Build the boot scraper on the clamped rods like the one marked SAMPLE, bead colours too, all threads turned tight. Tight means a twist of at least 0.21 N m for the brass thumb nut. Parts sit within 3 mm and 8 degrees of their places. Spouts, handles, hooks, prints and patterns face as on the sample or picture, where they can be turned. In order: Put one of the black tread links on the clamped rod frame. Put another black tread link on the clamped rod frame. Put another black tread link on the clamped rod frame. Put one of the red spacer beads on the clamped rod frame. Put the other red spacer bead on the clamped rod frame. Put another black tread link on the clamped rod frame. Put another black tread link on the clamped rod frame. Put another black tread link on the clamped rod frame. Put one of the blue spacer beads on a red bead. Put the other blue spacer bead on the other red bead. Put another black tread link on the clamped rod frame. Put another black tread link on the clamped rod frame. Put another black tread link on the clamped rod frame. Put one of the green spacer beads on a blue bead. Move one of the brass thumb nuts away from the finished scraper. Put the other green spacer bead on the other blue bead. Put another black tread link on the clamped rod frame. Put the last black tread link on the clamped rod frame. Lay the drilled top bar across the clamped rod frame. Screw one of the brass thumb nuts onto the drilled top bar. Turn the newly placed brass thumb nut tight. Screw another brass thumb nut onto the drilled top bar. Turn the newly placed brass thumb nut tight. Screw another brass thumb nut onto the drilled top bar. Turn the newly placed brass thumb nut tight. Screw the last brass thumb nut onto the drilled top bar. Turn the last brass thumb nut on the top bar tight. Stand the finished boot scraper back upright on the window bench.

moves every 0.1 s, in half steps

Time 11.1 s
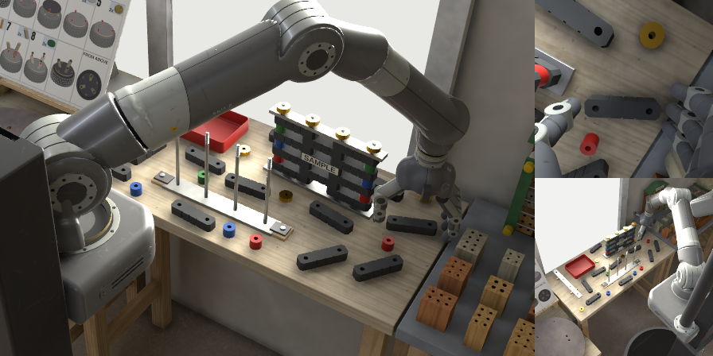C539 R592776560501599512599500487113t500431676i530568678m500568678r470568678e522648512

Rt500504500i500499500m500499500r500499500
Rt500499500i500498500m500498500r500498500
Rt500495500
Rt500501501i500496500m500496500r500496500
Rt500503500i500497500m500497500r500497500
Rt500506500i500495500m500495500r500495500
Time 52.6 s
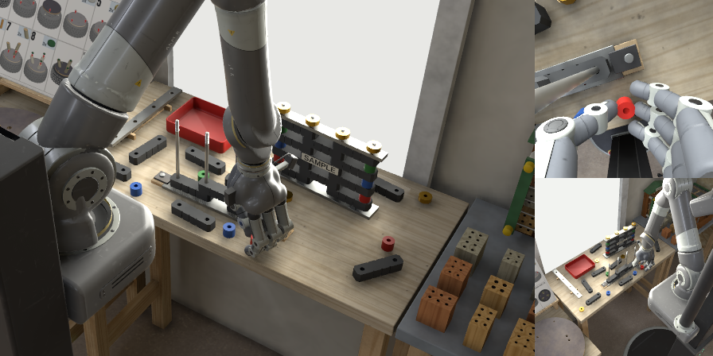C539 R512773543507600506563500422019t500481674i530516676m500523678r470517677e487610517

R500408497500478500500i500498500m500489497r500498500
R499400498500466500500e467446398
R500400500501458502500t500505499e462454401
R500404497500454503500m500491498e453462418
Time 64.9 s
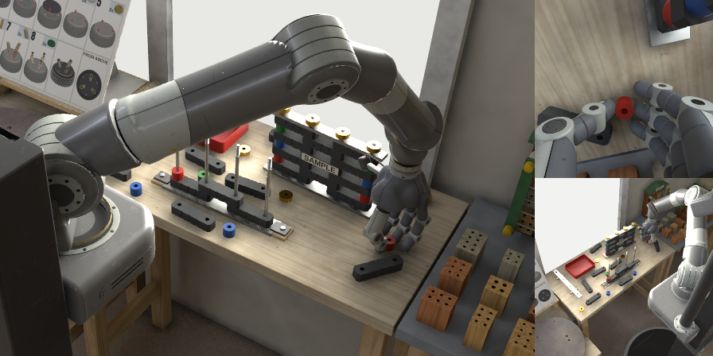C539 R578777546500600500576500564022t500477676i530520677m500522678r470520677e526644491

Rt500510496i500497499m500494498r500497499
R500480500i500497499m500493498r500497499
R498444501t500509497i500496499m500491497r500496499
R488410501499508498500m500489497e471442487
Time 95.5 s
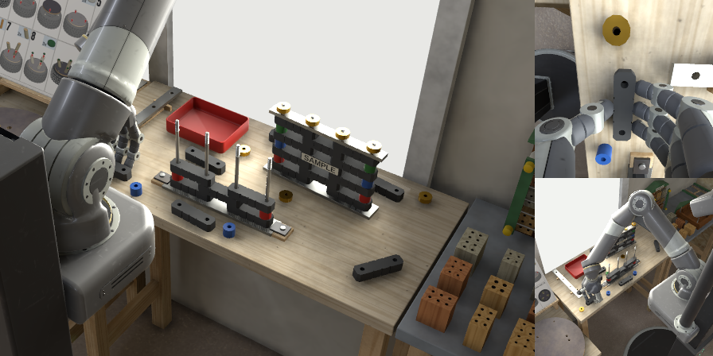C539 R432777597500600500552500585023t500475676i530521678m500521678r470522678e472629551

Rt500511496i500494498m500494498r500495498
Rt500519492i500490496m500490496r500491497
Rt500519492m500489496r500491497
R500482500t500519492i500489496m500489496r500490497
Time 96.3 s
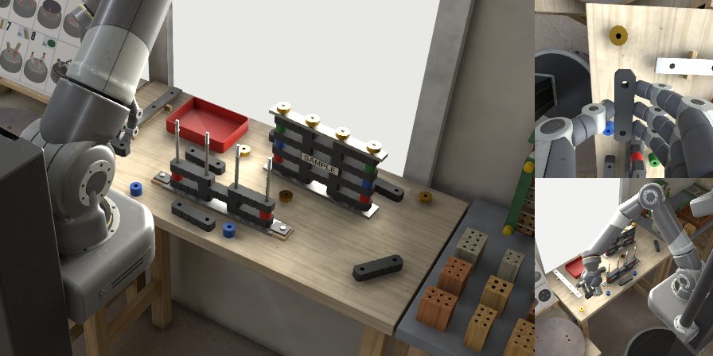C539 R432757596500600501552499586019t500477674i530520678m500520678r470521677e472619541

R503386498
R515390494500498500500
R537398486
R558416475499500498500e508456420
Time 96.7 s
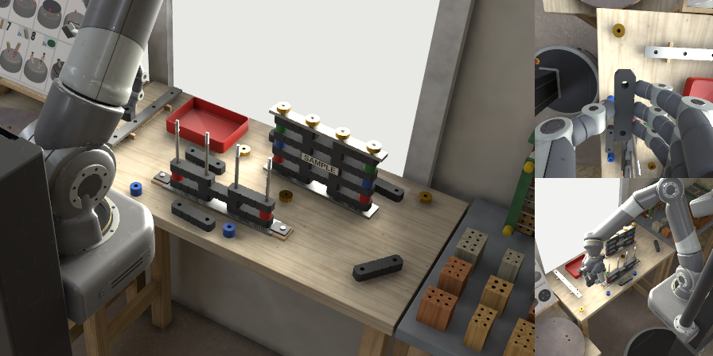C539 R438734594501600502551498586019t500477674i530520677m500520678r470521677e472606524

R581438465499500498500
R596458462500500500500
R601468458
R601474456500500500500e505480432
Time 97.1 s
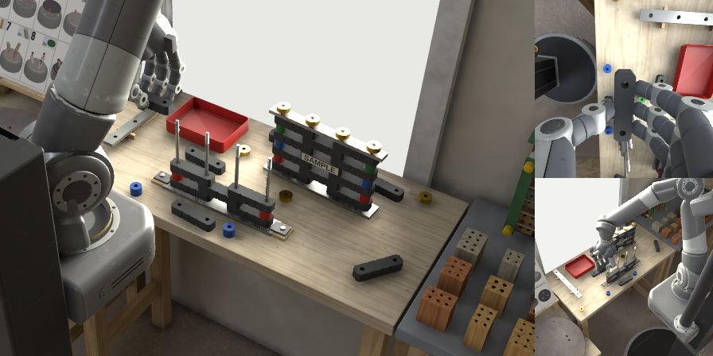C539 R459725585501600503551497586019t500477674i530520677m500520678r470521677e473598506

R601474458500498497500e504484438
R603476457
R603480457
R595494460500500500500
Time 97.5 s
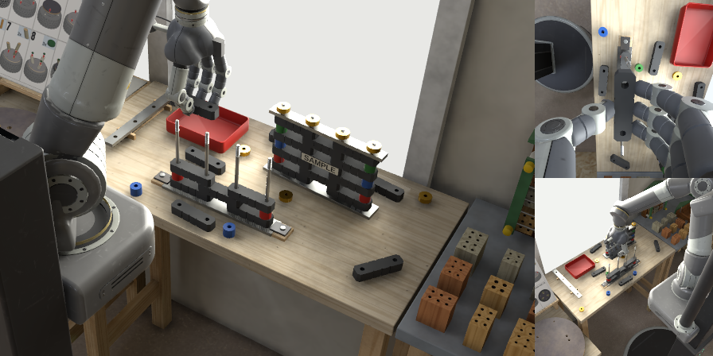C539 R481720576502600504550496587019t500477674i530520677m500520678r470521677e473595493

R584518466
R561538475
R532546489
R509538496500500497500
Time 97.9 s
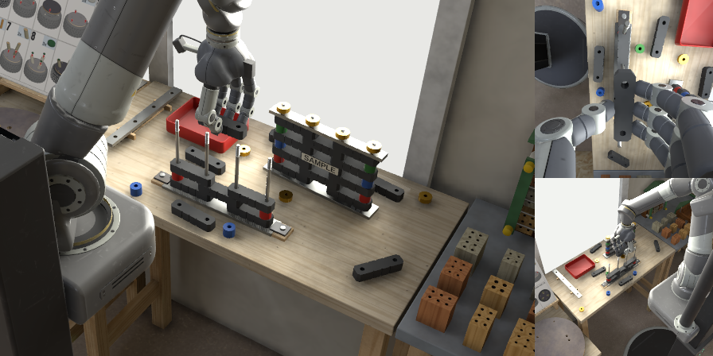C539 R493728571502600504550496587019t500477674i530520677m500520678r470521677e480598491

hold
R497502500
hold
hold
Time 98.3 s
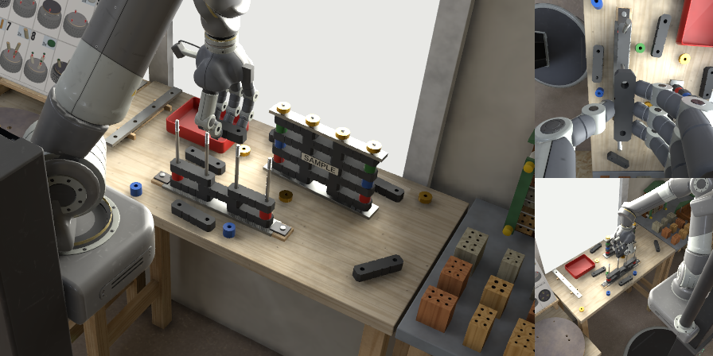C539 R493730571503600504550495587019t500477674i530520677m500520678r470521677e480598492

R503508500500504500500
R503516500500506500500e516510505
R503516500
R500512500
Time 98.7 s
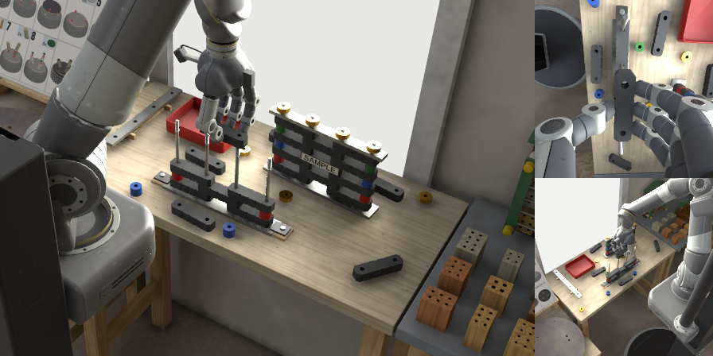C539 R493733571503600504552495585019t500477674i530520677m500520678r470521677e483600493

R498512501
R498512501
hold
hold
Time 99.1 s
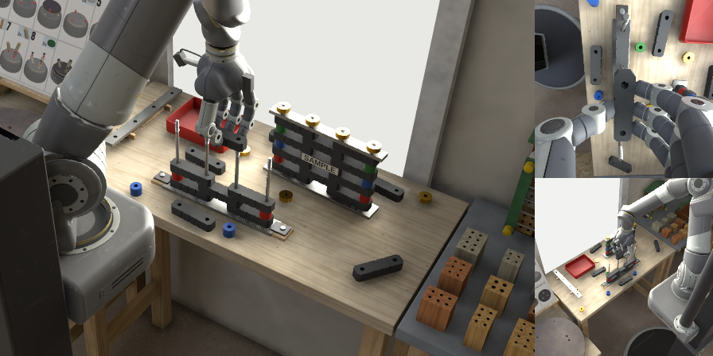C539 R493734571503600504552495585019t500477674i530520677m500520678r470521677e484600494

hold
R500526500
R500552500
R501568502
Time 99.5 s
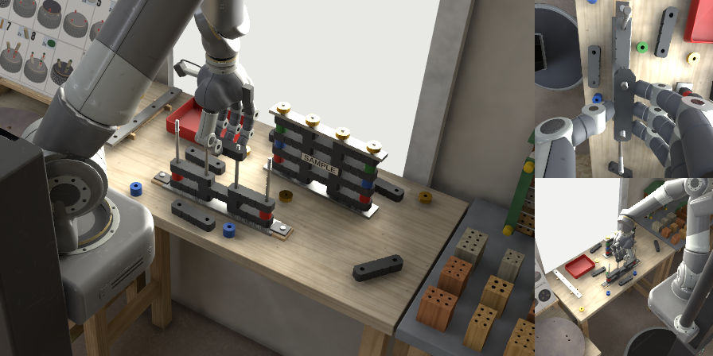C539 R493742572503600504552495585019t500477674i530520677m500520678r470521677e487603497

R500570500
R500568500
R500564500
R500550500
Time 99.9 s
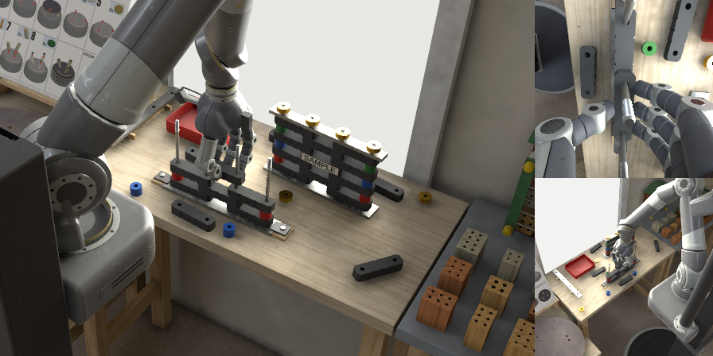C539 R493757571502600504552496585019t500477674i530520677m500520678r470521677e493610507

R500532500e516518518
R502516499e510510507
hold
hold
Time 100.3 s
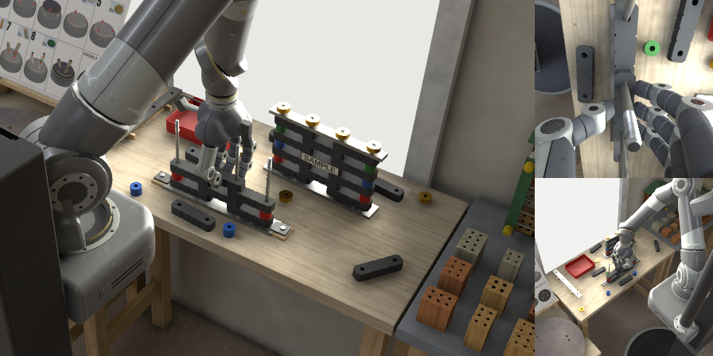C539 R493760571503600504552495585019t500477674i530520677m500520678r470521677e495612509

hold
Rt500509497i500495499m500494498r500495499
Rt500500501i500499500m500499500r500499500
Rt500498500i500501500m500501500r500501500
Rt500497500i500503500m500503500r500503500
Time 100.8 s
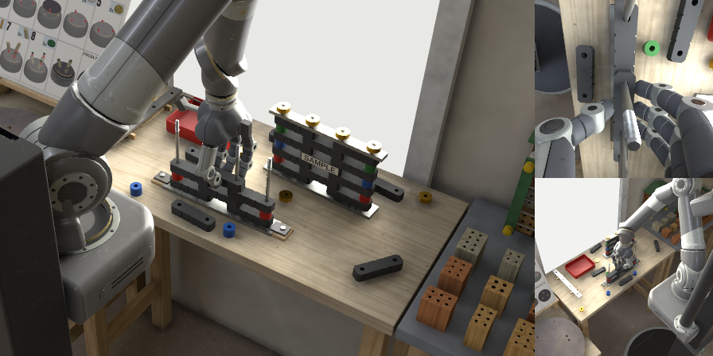C539 R493760571503600504552495585023t500475675i530521678m500522678r470522678e495612509

Rt500497499i500504499m500504499r500504499
Rt500495500i500507500m500507500r500506500
Rt500494500
Rt500496501
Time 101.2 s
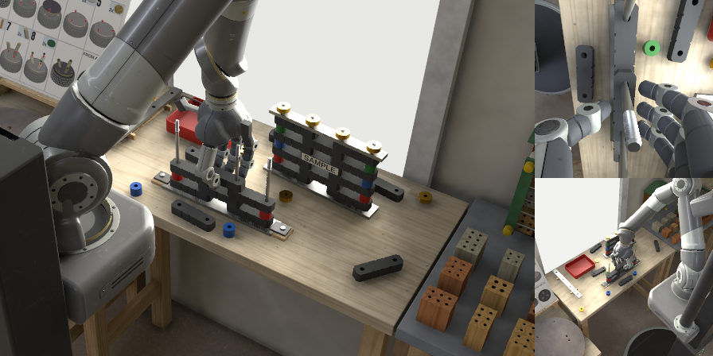C539 R493760571503600504552495585035t500470675i530528678m500528678r470528677e495612509

Ri500502500r500502501
hold
R500480500i500501500
R500446500
R500414500
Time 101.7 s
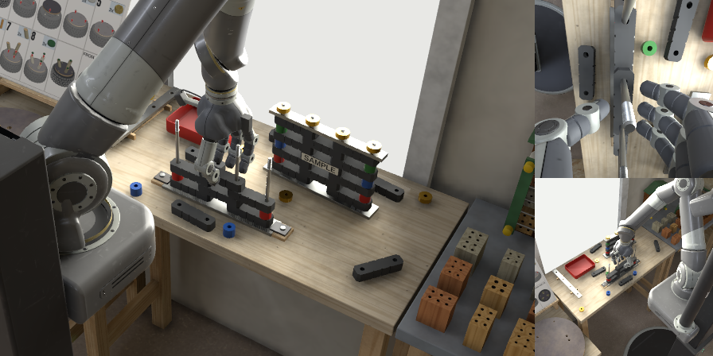C539 R493755572503600504552495585037t500469676i530529678m500529678r470529678e493609506

R499392498
R496384501e447452437
R487384502498498501500e441458444
R463404507498480501500e444466461
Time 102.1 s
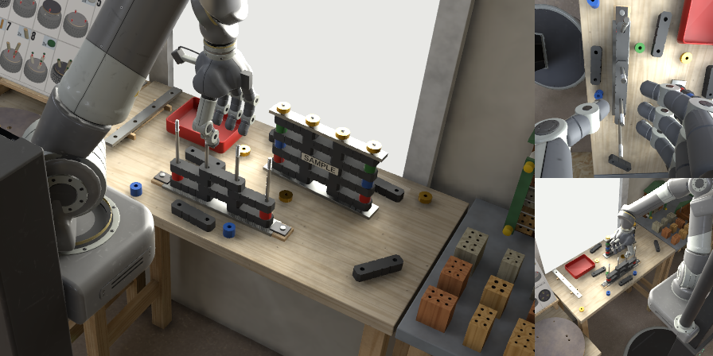C539 R492730572503600505551494586037t500469676i530529678m500529678r470529678e480598492

R426440514497450502500e465482483
R407478518497428502500e495498504
R407510518497420502500e523512521
R410526516496416501500e538522534
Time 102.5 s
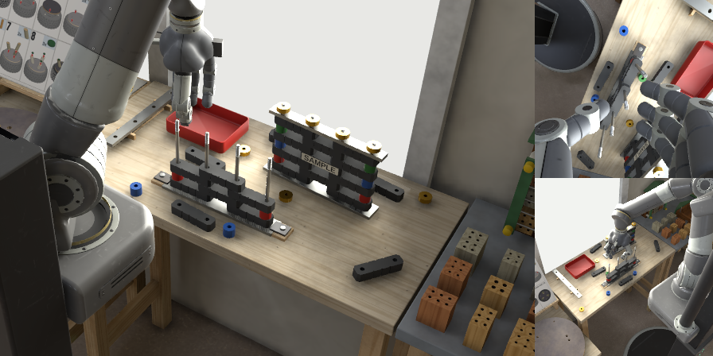C539 R474723575501600504505496600037t500469676i530529678m500529678r470529678e477597492

R415532515496416501500
R415542515496418501500
R417558516497418500500
R432580512500434500500
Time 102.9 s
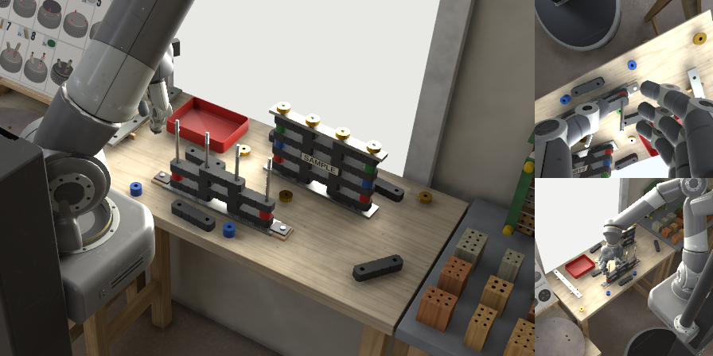C539 R455733578500600500443500582037t500469676i530529678m500529678r470529678e485604506

R456600507500460500500e525554586
R477608502500482500500e521558583
R492604503e514552574
R498588501503500500500e508546559
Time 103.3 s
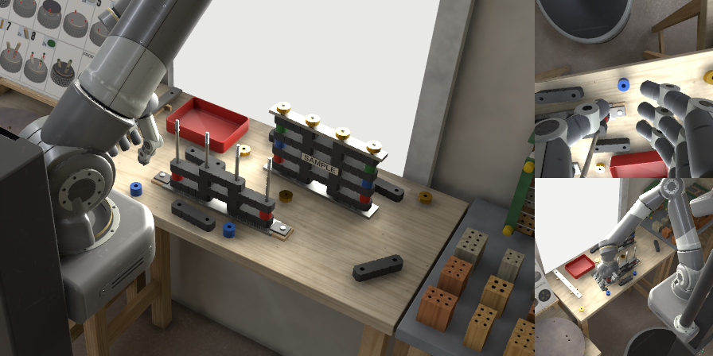C539 R448756580500600499428501570037t500469676i530529678m500529678r470529678e490616525

R502570499
R503544498
hold
R502502499
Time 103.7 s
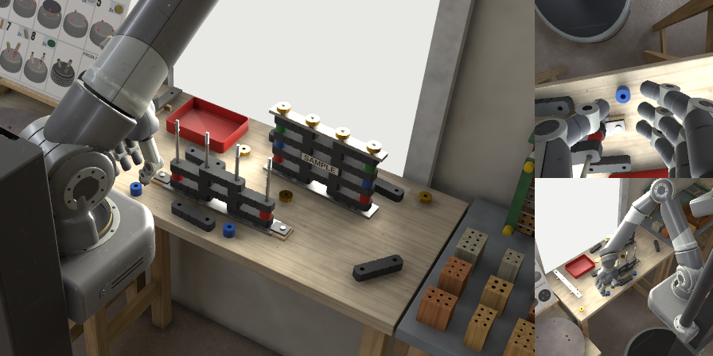C539 R448767579500600500428500570037t500469676i530529678m500529678r470529678e490622531

hold
hold
R500516500
R499532498498500501500
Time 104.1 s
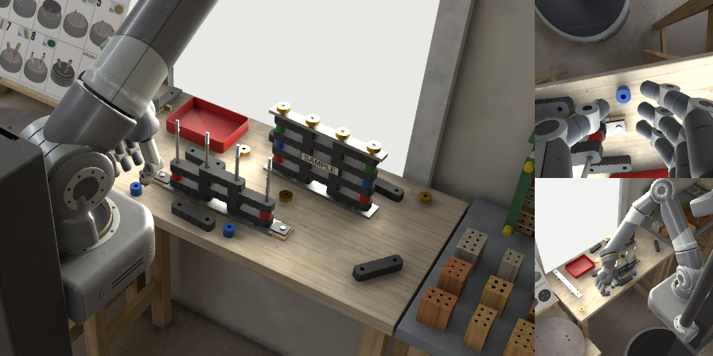C539 R448768579500600500428500570037t500469676i530529678m500529678r470529678e490623532

R499538498
R500536500
R500528500
R500518500
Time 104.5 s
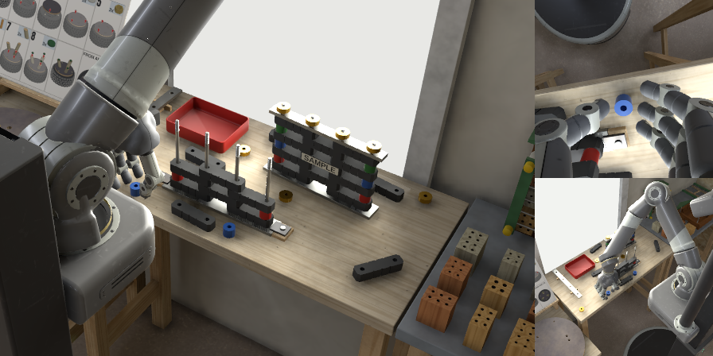C539 R448776579500600499428500570037t500469676i530529678m500529678r470529678e490628537

hold
hold
hold
R500500500
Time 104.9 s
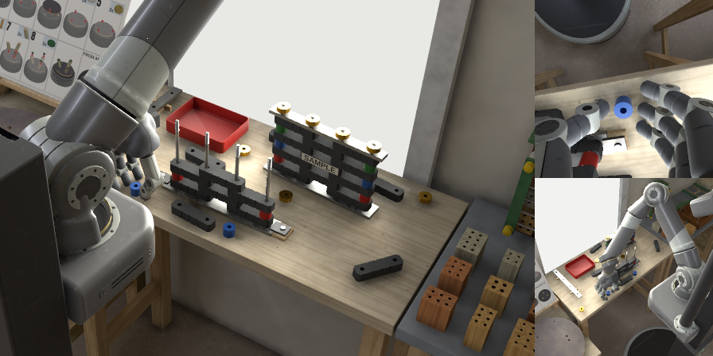C539 R448777579500600500428500570037t500469676i530529678m500529678r470529678e490628538

Rt500503500i500496500m500496500r500495500
Rt500511500i500489500m500490500r500489500
Rt500503500i500499500m500499500r500498500
Rt500501500i500498500m500498500r500497500
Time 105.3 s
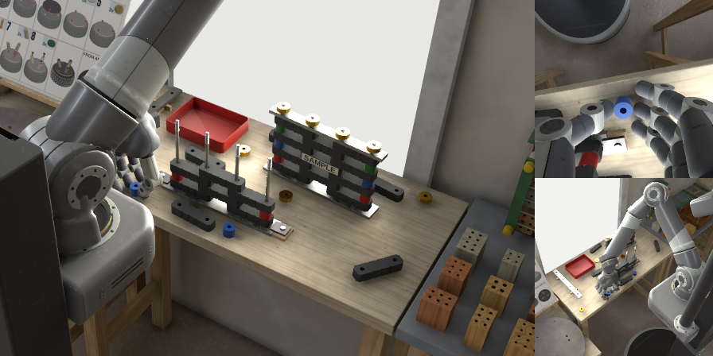C539 R448777579500600500428500570026t500474676i530524678m500524678r470523678e490628538

Rt500504500i500496500m500496500r500496500
Rt500504499i500496499m500496499r500496499
Rt500502500i500498500m500497500r500496500
Rt500501500
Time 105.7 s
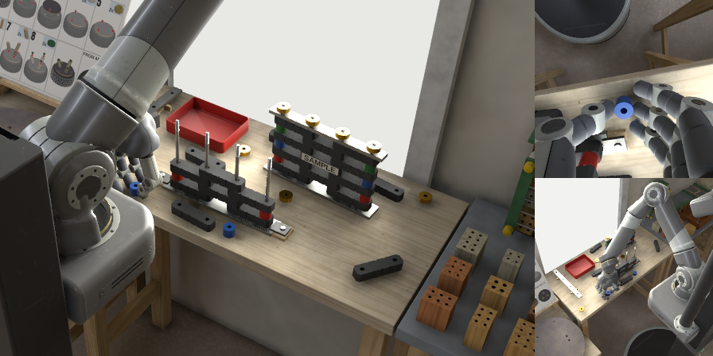C539 R448777579500600500428500570022t500476675i530521678m500521678r470519678e490628538

Rt500505498i500498499m500497499r500497499
Rt500509497i500495499m500494498r500495498
R500494500t500510497
R500468500i500496499m500493498r500496499
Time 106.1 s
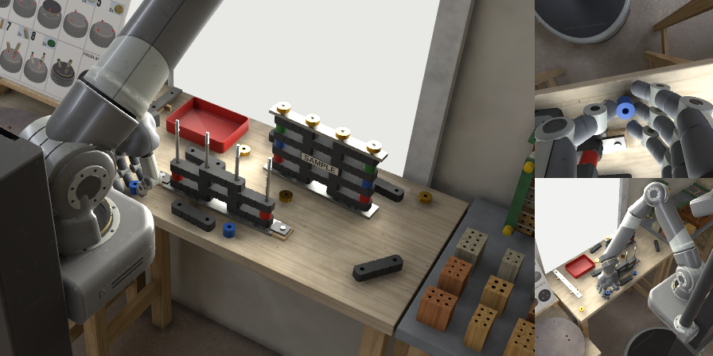C539 R448776579500600500428500570019t500480674i530517677m500522678r470515677e490628538

R500438500500502500500m500491498
R500414497500504500500i500498500m500490497r500498500e500450443
R500400497500508500500m500489497e498444432
R500394500500510500500t500505499e491442430
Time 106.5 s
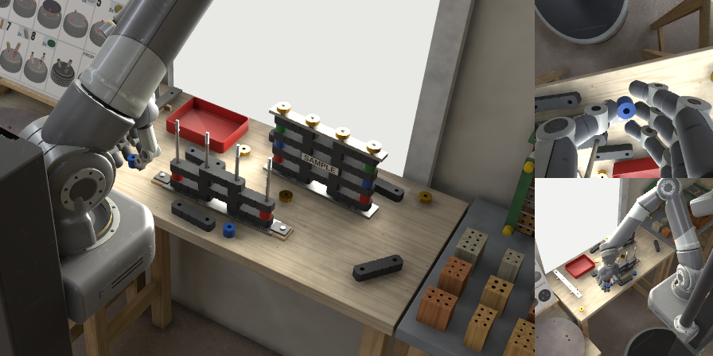C539 R448756579500600501431500573018t500481674i530515677m500522679r470513676e489617526

R500392500498510501500t500504499m500491497e485448429
R504392502498510501500t500504499m500492498e482452429
R512396503498512501500t500503499i500501500m500493498r500501500e480458433
R534410510498512501500e489470441
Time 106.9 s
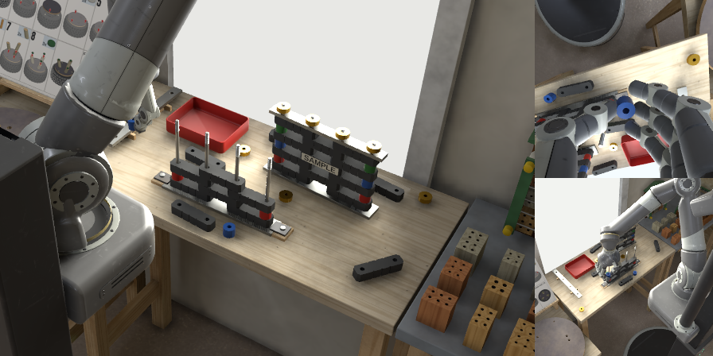C539 R450732580500600501438499578019t500480675i530515677m500522679r470513676e485605509

R559432516498510501500t500502500i500502501r500502501e501486454
R577466521498510501500t500501500e517504475
R580498521498508501500m500492498
R563516518m500494498
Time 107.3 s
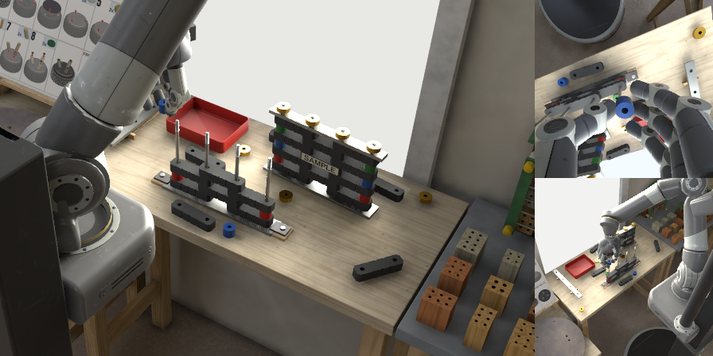C539 R466727584499600500443499582019t500478676i530516677m500521679r470514677e488605503

R543522511499502498500
R521514505i500501500r500501500
R506504501
Rt500502500m500495499
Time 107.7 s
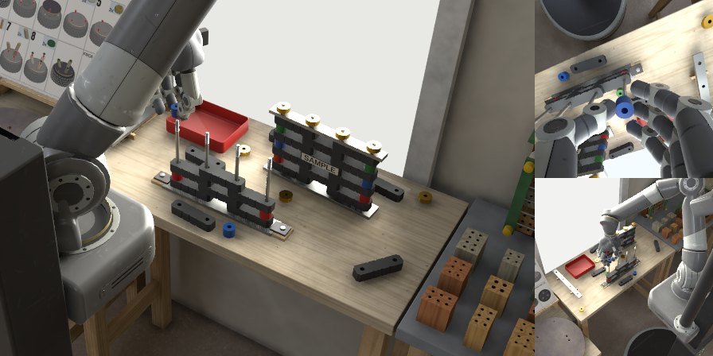C539 R470729585499600499443500582019t500478676i530517678m500521678r470515677e491607504

hold
R500502500
R500508500503500500500t500503499
R498514501504500502500t500502499
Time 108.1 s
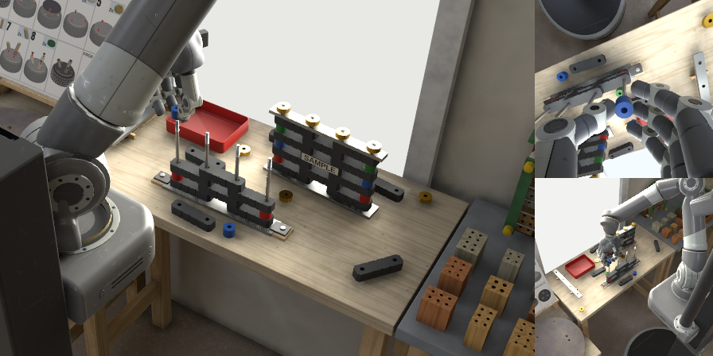C539 R470731585499600501443499582020t500478676i530517678m500521679r470515677e491607504

R498516501504500502500m500496498
R500514500i500501500r500501500
R500512500m500496499
R499512498t500503499
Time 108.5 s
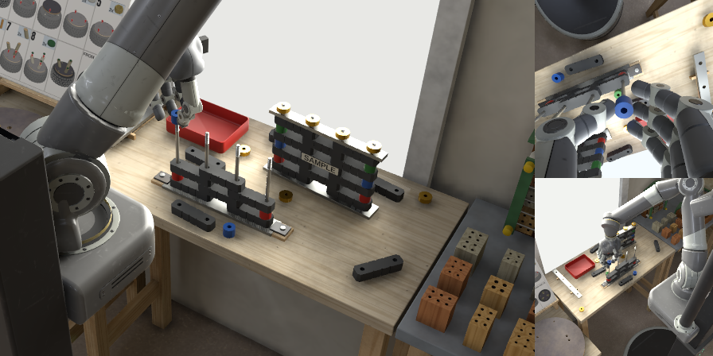C539 R470734585499600502443498582020t500477676i530518678m500521678r470516677e492608505

Rt500504499i500499500m500495499r500499500
Rt500505499
hold
Rt500504499
R501504502t500502499m500495498
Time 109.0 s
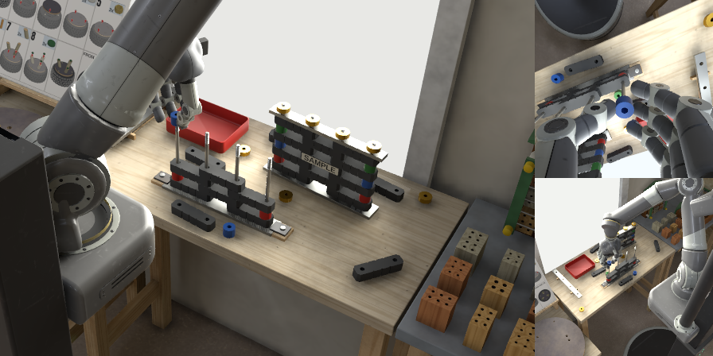C539 R470734585499600502443498582019t500478676i530517678m500521679r470515677e492609505

R501526502t500501499i500501500m500496498r500501500
R500550500
R500564500m500497499
R500570500t500503499m500495499e523534538
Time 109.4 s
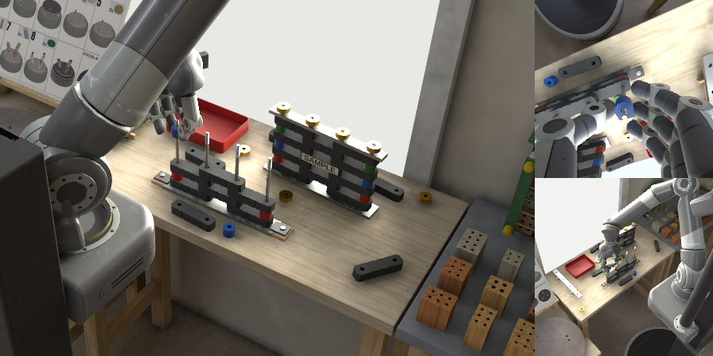C539 R470744585498600502443498582020t500477676i530518678m500521678r470516677e495613511

R499570498t500506499i500498500m500494499r500498500e522536536
R500564500t500506498m500494498e515532534
R500548500
R500532500t500504499m500494498
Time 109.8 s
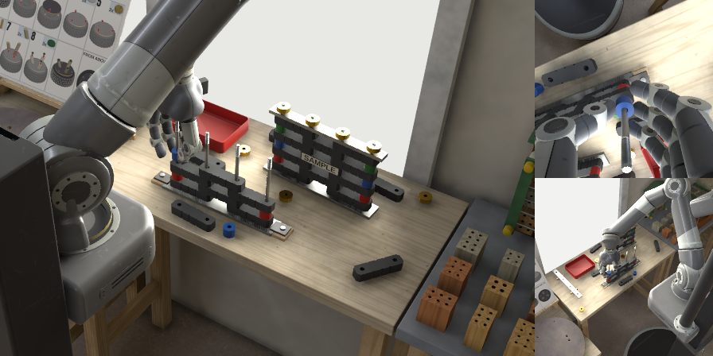C539 R470758585498600502443498582019t500479676i530516678m500521678r470514677e499620518

R500516500t500503499i500501500m500495499r500501500
R500504500t500502500
Rt500501500m500496499
hold
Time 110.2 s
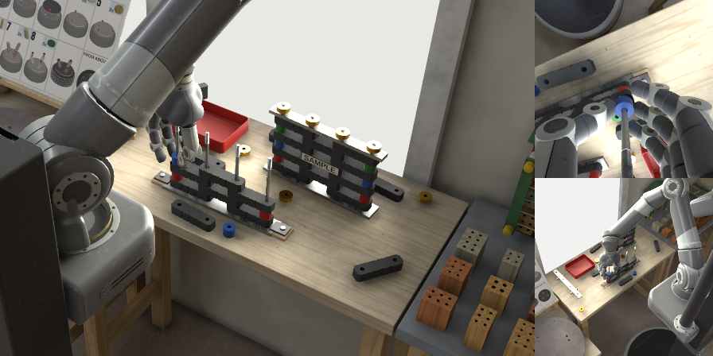C539 R470760585499600502443498582020t500478676i530517678m500521679r470515677e499621520

Rm500497499
Rt500501500m500499500
Rt500499500m500501500
Rt500498500i500502500m500502500r500502500
Rt500496500i500504500m500503500r500504500
Rt500495500i500505500m500504500r500505500
Rt500494499i500508500m500505499r500510500
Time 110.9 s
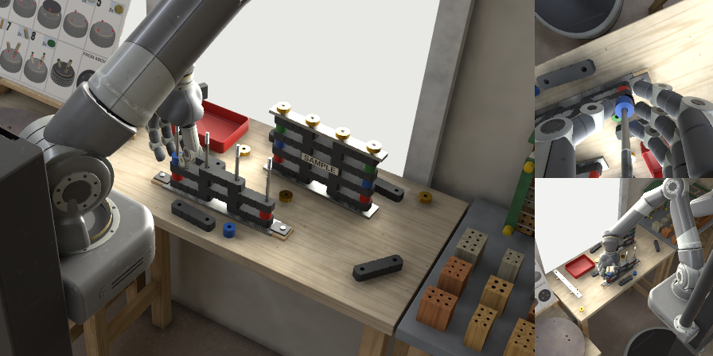C539 R470760585499600502443498582028t500474676i530521678m500525679r470519677e499621520

Ri500507500
Rt500497500r500507501
Rt500499500
R500494500
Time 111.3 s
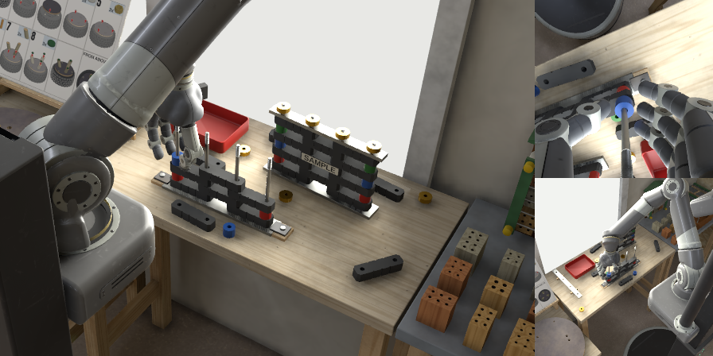C539 R470760585499600502443498582034t500470676i530527678m500528678r470527678e499621520

R500464500
R500430500
R500404497e483454446
R502390499e477452438
